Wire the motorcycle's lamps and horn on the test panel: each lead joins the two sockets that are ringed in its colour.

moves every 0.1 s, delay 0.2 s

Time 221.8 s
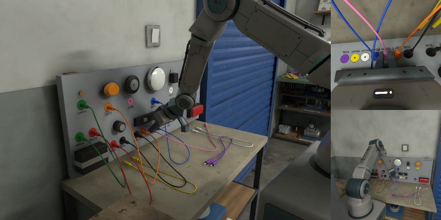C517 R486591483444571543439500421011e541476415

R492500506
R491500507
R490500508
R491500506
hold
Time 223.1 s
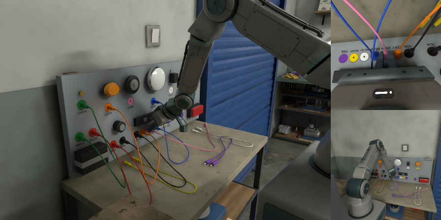C517 R484591484443570544439500421011e541477415

R501499499
hold
R502499499
R508493494
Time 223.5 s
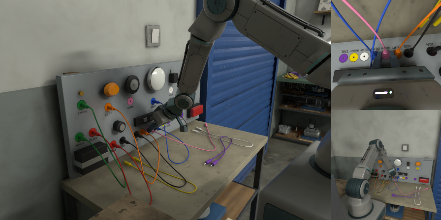C517 R485591483443570544439500421023e541476415

R516485488
R523477481500502500500
R529472477500504500500
R533469476500508500500
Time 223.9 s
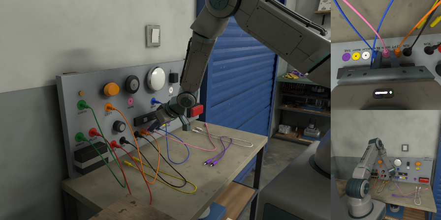C517 R489586480444570544439500421023e544470411

R536469479500512500500
R540474494499514500500
R542481512499515500500e512484487
R540493532500516499500e505498503
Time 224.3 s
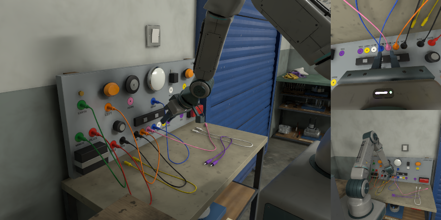C517 R504574471449570551429500430023e551457399

R533504542500515499500e499508516
R530511547500514500500e497516525
R529514548500513500500e495519527
R528515546500513500500
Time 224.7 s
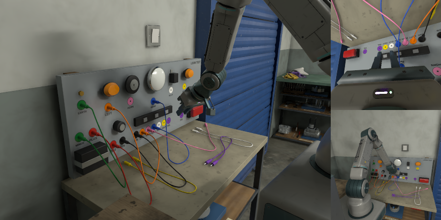C517 R519572485462571560416500446023e552458405

R526516546500513500500
R526516546500513500500
R526516546500513500500
R527516546500513500500
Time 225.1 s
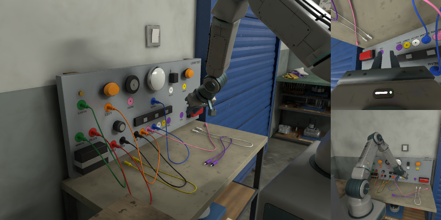C517 R530579505473571566407499463023e551467417

R527516546501513500500
R526516546501513500500
R525516545500513500500
R526515545500512500500
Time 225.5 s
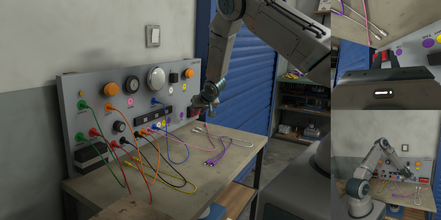C517 R541585524486570570402499481023e551479428

R525515543500512500500
R521512536500510500500
R515509527500508499500
R509504515
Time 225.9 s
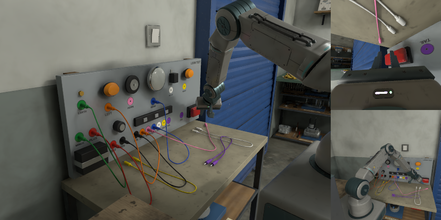C517 R551592543499571571400499499023e554491439

R503502505501502500500
hold
hold
R500511505500499500497
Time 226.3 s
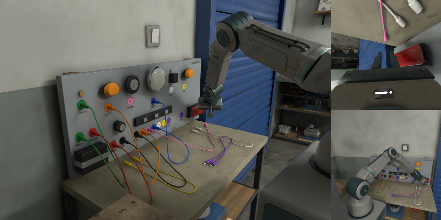C517 R554594549503571571400499505023e554495441

R501523510500498500500
R501531512500498500500
R500531510500498500500
R500526505
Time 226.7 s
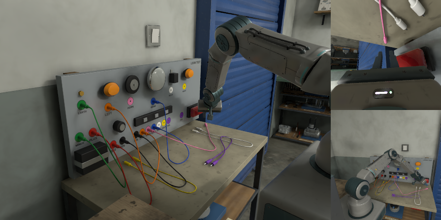C517 R554600551502571571400499503020e555502444

R500518502
R500509501
R500503500
hold
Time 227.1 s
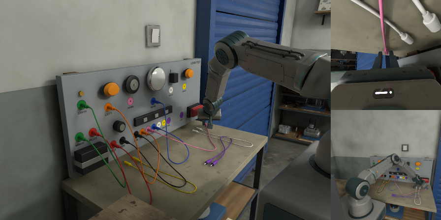C517 R554610553501571571400499502020e555510447

R500499500500500500480
hold
R500500500
hold
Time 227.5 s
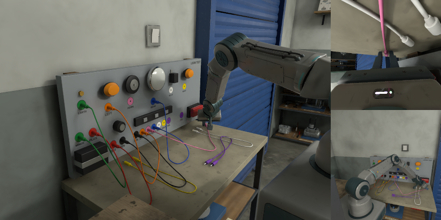C517 R554610553501571571400499502011e555510447

hold
hold
R502488498
R504475495
R503462490500498500500
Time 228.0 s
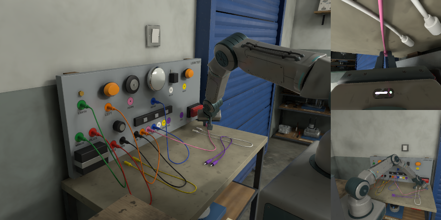C517 R554610553501571571400499502011e556508446

R501457484500496500500
R498454477500494500500
R495455471500492500500
R492455469500491500500
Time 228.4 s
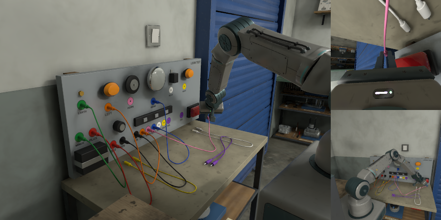C517 R555594548498570571400499498011e559490441

R492456469499490500500
R492456469499490500500
R491457468500490500500
R485462464500490500500
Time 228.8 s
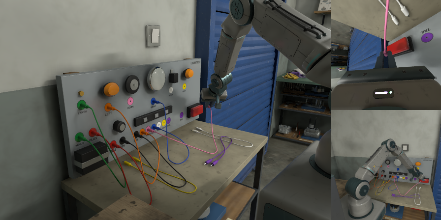C517 R552575535489570570401500485011e566469431

R480468461500490500500e511467468
R473478459499490500500e503475469
R467487458499489500500
R464495458500490500500
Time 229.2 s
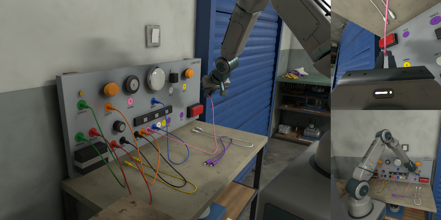C517 R546560520479570568404500471011e571455418

R464498459500490500500
R463500458500490500500
R463500458500490500500
R462500458500491500500
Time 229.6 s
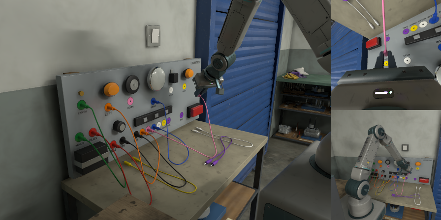C517 R532558502469570564410500457011e567451408

R462500459500491500500
R463500459500490500500
R463500458500490500500
R463500458500490500500
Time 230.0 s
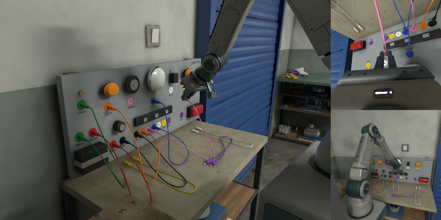C517 R516558484461570560416500445011e562449398

R462500458500490500500
R462500458500490500500
R462501460500490500500
R460506471499490500500
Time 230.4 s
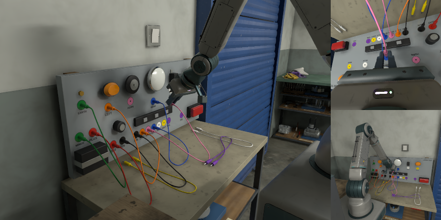C517 R501558466453570553425500434011e558448389

R458512485499489500500e482512506
R465515501500491500500e482516516
R474514509500493500500e487515520
R487508509e494510516
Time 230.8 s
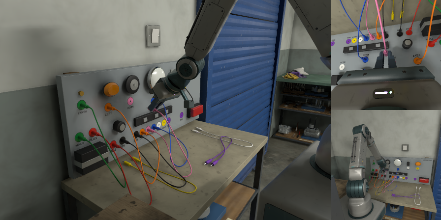C517 R484561456446571545436500423011e552452389

hold
R500500500
hold
hold
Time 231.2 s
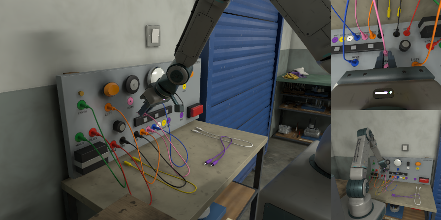C517 R479564458444571543439500421011e550455393

R497489503
R493478506
R490475509
R489481509
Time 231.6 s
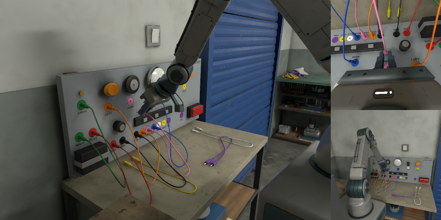C517 R478561459444570543439500421011e553453394

R489490508
R490496507
R492499507500500501500
R493500506
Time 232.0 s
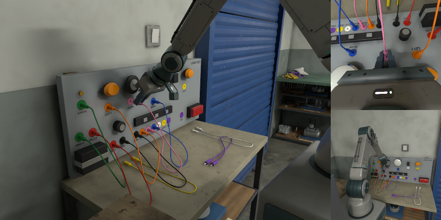C517 R474555462444571543439500421011e555453396

R495500504
hold
hold
hold
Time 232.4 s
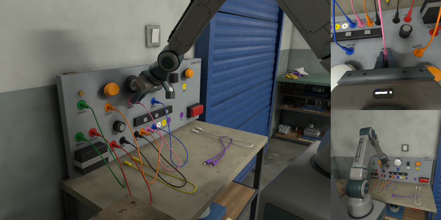C517 R472555464444570543439500421011e554454398

R495500504
R492500506
R490500508
R489500508
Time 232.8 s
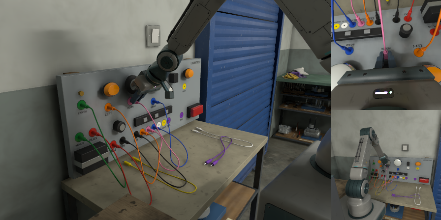C517 R471555464444571543439500421011e554454399

R491500507
hold
R493500506
hold
